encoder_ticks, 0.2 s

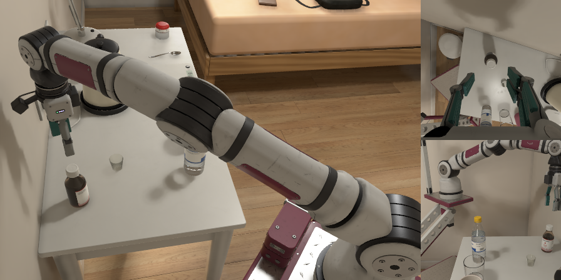R joints 71 63 -34 42 30 80 115, 353 -704 247, 0 -1 -100, -49 -87 1, 66. Torso joints 429. Camera 753 -117 917, -64 -33 -70, -53 84 9
2859,2764,1661,2529,2391,2961,3362,66,429

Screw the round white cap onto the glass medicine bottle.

2862,2764,1661,2517,2391,2972,3364,66,429
